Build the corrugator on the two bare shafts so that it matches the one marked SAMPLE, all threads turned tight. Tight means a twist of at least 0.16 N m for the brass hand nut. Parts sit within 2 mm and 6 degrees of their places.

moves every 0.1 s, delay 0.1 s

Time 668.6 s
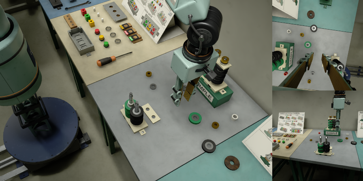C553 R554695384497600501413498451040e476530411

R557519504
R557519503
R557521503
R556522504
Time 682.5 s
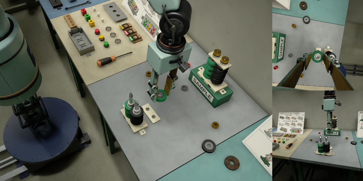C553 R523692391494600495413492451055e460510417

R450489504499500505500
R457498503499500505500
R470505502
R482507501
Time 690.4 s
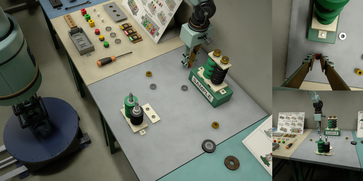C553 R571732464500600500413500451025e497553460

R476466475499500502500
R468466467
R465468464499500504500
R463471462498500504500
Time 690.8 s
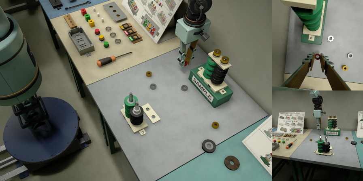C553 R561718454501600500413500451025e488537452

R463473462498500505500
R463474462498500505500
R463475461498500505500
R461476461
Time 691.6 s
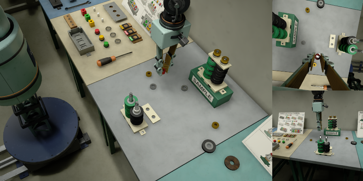C553 R530698422495600497413494451025e468514433

R460482459498500504500
R460484458498500504500
R460487459497500504500
R464491462497500504500
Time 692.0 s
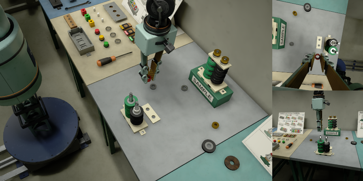C553 R513691405493600496413491451025e457506424

R469496468
R478501476498500503500
R486504486
R494504494
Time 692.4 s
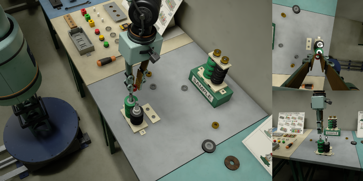C553 R502690393490599495413489451025e453504418

hold
hold
hold
R500508499
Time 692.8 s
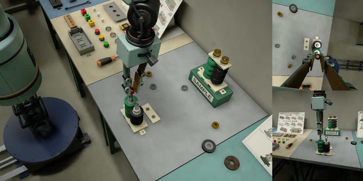C553 R501690393489599493414487451025e454505418

R500515498
R501517499
R500511500
R500506500
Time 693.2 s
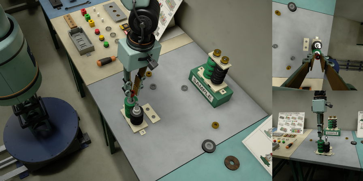C553 R501695392488599494414487451025e457508416

R500504500
R498502499
R497502498
R497502499502500497500
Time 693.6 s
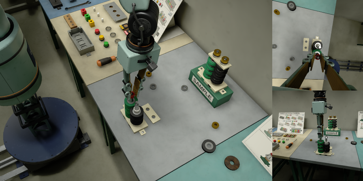C553 R500697392489599493414487451025e458509416

R498504499503500495500
R498509499505500493500
R499515499505500493500
R499516499
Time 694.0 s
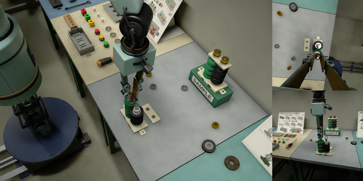C553 R500700392497600498413496451025e456509411

R500513500501500498514
R500508500
hold
hold
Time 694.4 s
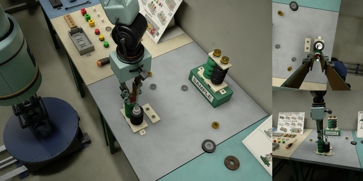C553 R500704392500600500413500451032e458511409

hold
hold
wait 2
R500490500
R500478500501500500531
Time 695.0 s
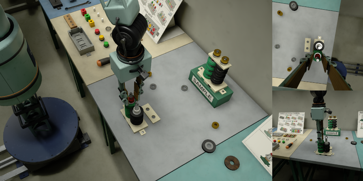C553 R500703392500600500413500451039e457510410

R500462500
R503453498
R512456494500500500500
R524466489
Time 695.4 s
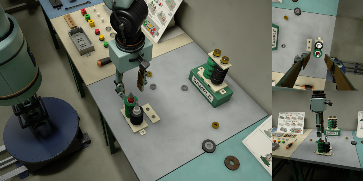C553 R501686391501600500413501451070e446500414

R539485482
R549497478
R553509475
R554515475
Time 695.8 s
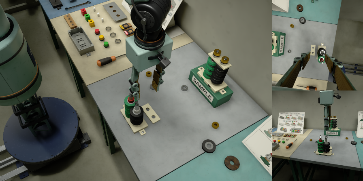C553 R519683382499600501413499451070e452506411

R553519476
R552522477
R551525477
R550527477
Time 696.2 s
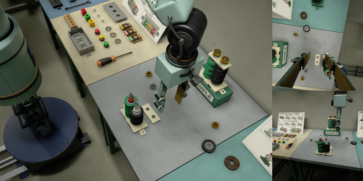C553 R540691373498600501413499451070e466522404

R549529478
R547531479
R546533479
R546536479
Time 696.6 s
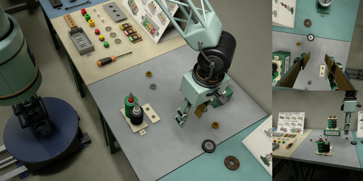C553 R559702364497600501413498451070e479541398

R544539481
R540542483
R532542486
R524539489
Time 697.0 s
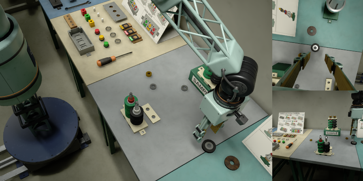C553 R575718356497600501413498451070e490564393

R514530494
R507521497
R502511500
hold
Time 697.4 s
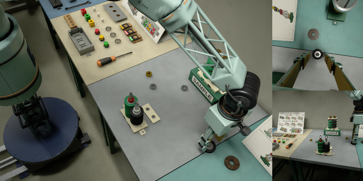C553 R579727354499600501413499451070e493573392

hold
R500499500
R500501500
R501507499
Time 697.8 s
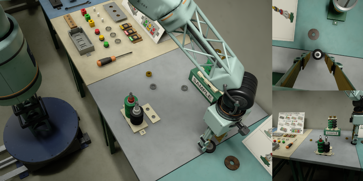C553 R579727355500600500413500451070e493572392

R501513498
R501516498
R501514499
R500508500
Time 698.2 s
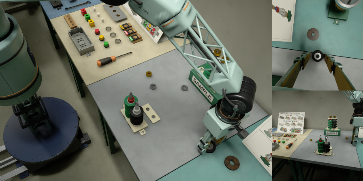C553 R579733354500600500413500451070e494576391

hold
hold
R500500500500500500476
hold
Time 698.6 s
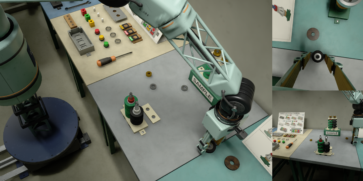C553 R579734354500600500413500451070e494576391

hold
hold
hold
hold
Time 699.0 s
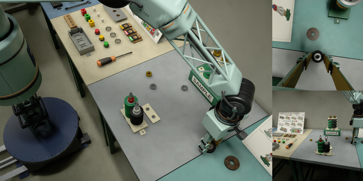C553 R579734354500600500413500451055e494577391

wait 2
R499491501
R496481502
R485468506499500501500
R474462510
R465460513499500503500
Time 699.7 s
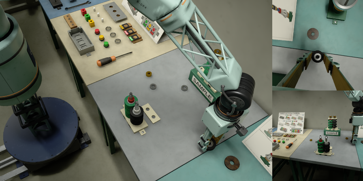C553 R575725356501600499413500451055e490563394

R461461515
R459466516500500505500
R457466516500500505500
R456469517500500506500
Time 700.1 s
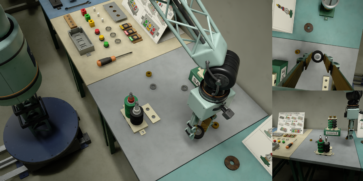C553 R559710362500600497413498451055e480542399

R456470517500500506500
R455472518500500506500
R453473518499501505500
R452476518499500505500
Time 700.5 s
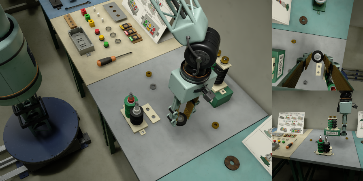C553 R541698369496600496413494451055e469525404

R452477518500500505500
R451481518500500505500
R450486518500501505500
R454494517500500505500
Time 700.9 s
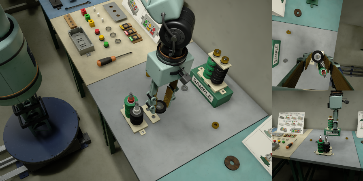C553 R521689377493600494413491451055e458511410

R462501514500500505500
R474506510
R485507505
R494505502
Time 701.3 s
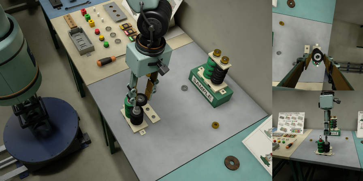C553 R507689382490599493413488451055e455507412

hold
R500500500
hold
hold
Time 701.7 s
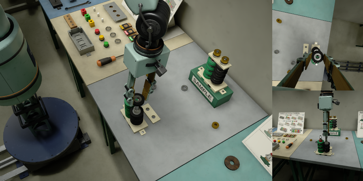C553 R506690382488599494414487452055e456508412

hold
R501507500
R501515500
R501517499
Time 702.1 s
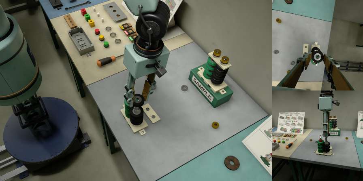C553 R507693382488599494413487452055e457510411

R499511500
R500506500
R499504500
R498502499
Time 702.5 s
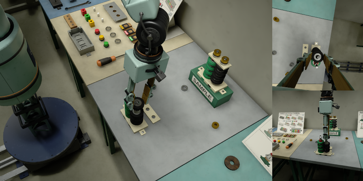C553 R506697382489599494413487452055e459512410

R497501498500500499500
R497502498502500497500
R497503499504500495500
R498509499504500493500
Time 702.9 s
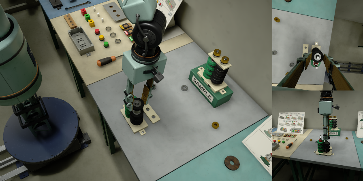C553 R506697382493600496413492451055e457511408

R499514499504500493500
R499515499503500495500
R500511499502500498514
R500506500
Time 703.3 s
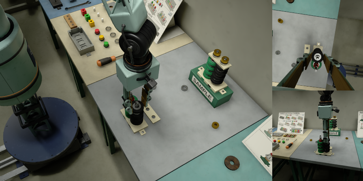C553 R505703381500600500413500451055e457513404

hold
hold
hold
hold
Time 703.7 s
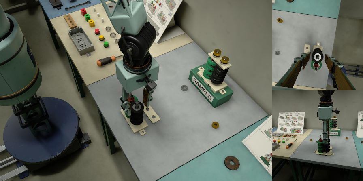C553 R505703381500600500413500451069e458513404

R500491500
R500480500500500500540
R499464500500500500540
R500453500500500500540
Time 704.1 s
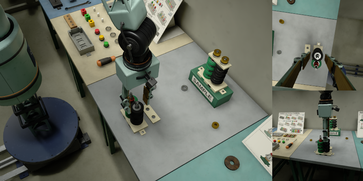C553 R505696381500600500413500451077e453508406

R500445500500500500538
R500444501500501501500
R501449501500503501500
R502455501501506501500
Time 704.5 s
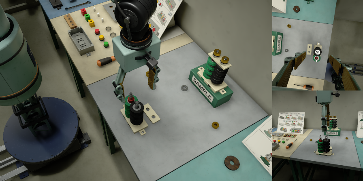C553 R505673382501600499412501453115e439495413

R503460502501511501500
R505464504501516501500
R511474508500517501500
R515487512500516501500
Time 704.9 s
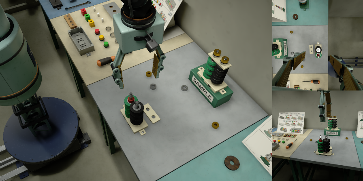C553 R507659383501600500404501471115e432489417

R517507513501517501500
R516523513501518501500
R514534511501519500500
R512537510500519499500
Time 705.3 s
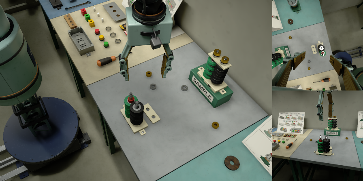C553 R514666388499600500400499496115e440494418

R509536508500519499500
R508537507500519499500
R507538506500518499500
R506537505500518499500
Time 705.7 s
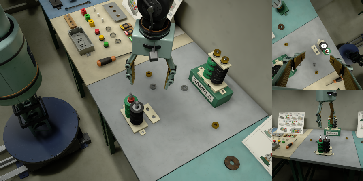C553 R517681392499600500403499523115e451503416

R505537504500519498500
R504538503500519499500
R503537503500519499500
R504537503500519499500
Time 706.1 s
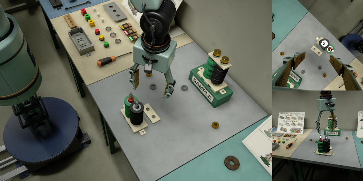C553 R519697393499600500413499549115e461512414

R503538503499519499500
R502538503499518499500
R502538502500518499500
R501537501500519499500
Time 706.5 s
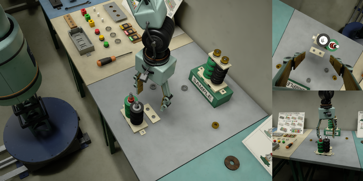C553 R520712394499600500429499571115e470523412

R501537501500518499500
R500535501500516499500
R500526500499510499500
R500517500
